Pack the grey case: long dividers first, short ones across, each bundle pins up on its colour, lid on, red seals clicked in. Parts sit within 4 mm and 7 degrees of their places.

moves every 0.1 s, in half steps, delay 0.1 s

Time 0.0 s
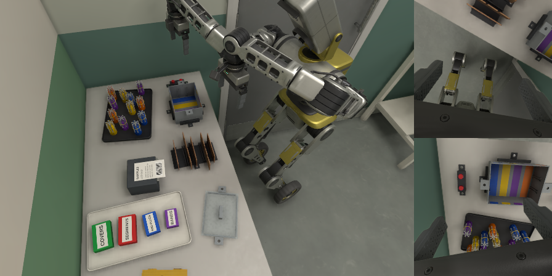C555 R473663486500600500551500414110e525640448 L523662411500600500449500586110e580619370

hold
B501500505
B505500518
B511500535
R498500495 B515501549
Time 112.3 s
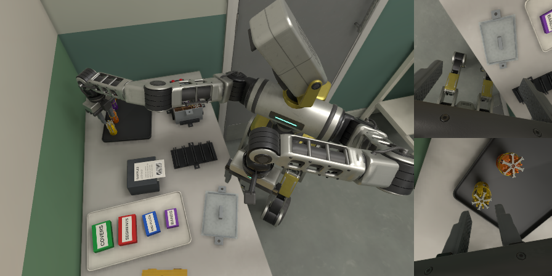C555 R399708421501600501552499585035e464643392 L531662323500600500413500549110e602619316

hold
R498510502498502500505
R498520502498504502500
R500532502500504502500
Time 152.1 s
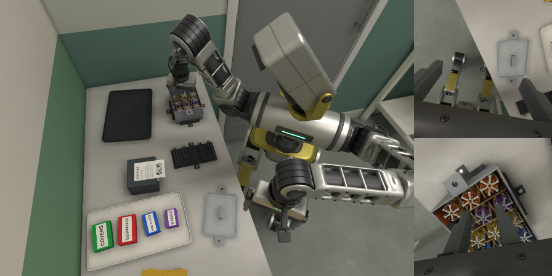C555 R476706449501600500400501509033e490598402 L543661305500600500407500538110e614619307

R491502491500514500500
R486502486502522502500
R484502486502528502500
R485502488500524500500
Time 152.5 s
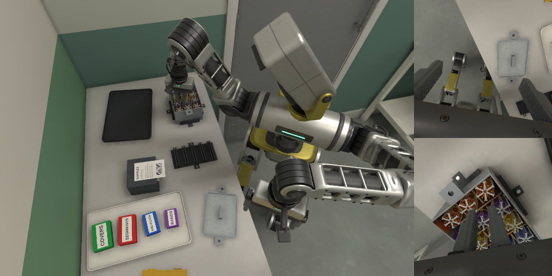C555 R474707446500600501402500522016e489598400 L543662305500600500407500538110e614619306

R491502493500516500500
hold
R500500498
hold
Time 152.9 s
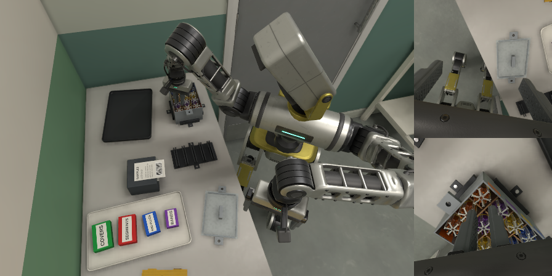C555 R473707445500600501405500531016e487600397 L543662305500600500407500538110e614619306

hold
R500508500498500500500
R500518500
R500524500
R500526500500502500500
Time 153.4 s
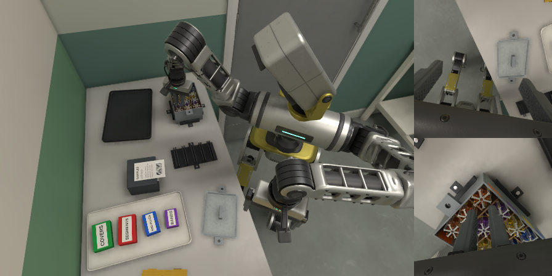C555 R472709445500600500405500531016e487600399 L543662305500600500407500538110e614619306

R500524500
R500520500
R500510500
hold
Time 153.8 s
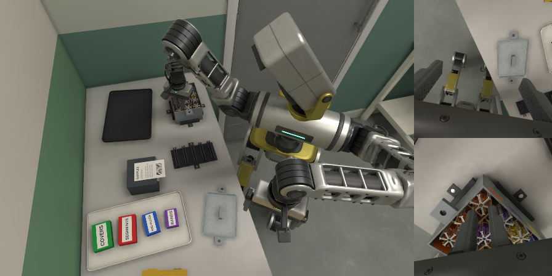C555 R472714445500600500405500532016e484601403 L543662305500600500407500538110e614619306

R500500500
hold
R500500500500500500497
R500500500500500500496
hold
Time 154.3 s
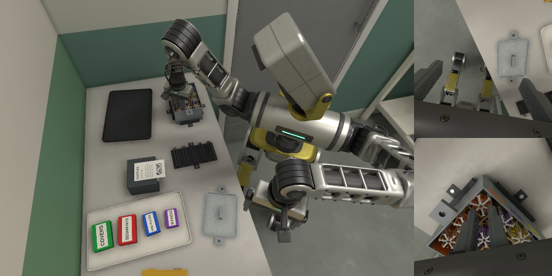C555 R472714445500600500405500532013e484601404 L543662305500600500407500538110e614619306

R500500500500500500497
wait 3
R500498500
hold
R498498502
R497498504
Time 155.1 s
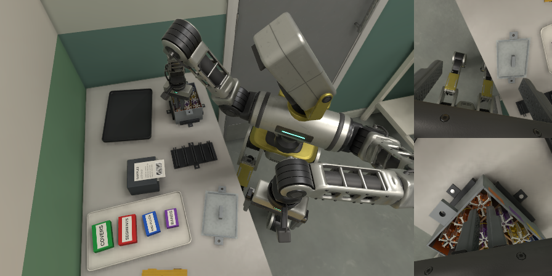C555 R472714445500600500405500532011e484601403 L543662305500600500407500538110e614619306

R497500504
R497500504
R500502502
hold
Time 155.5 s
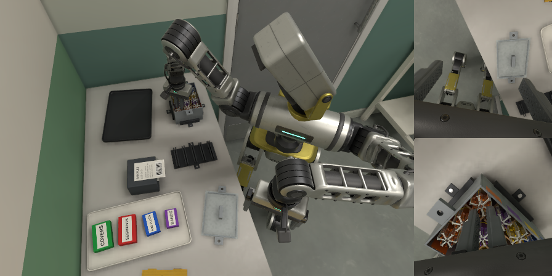C555 R472714446500600500405500532011e484602404 L543662305500600500407500538110e614619306

R500502500
hold
hold
hold
R500500500500500500504
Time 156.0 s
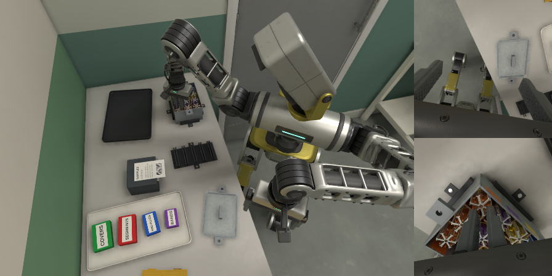C555 R472714446500600500405500532011e484602404 L543662305500600500407500538110e614619306

hold
hold
hold
R500490500
R500474500
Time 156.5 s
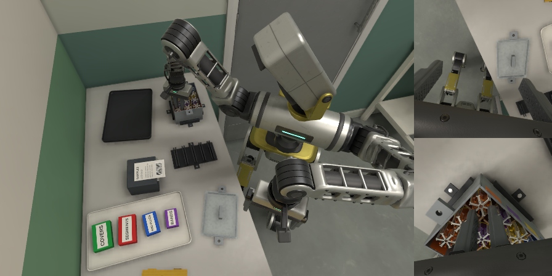C555 R472714446500600500405500532015e484602404 L543662305500600500407500538110e614619306

R500464500
R500466500e512496469
R500476500e507498477
R500488500e503500490
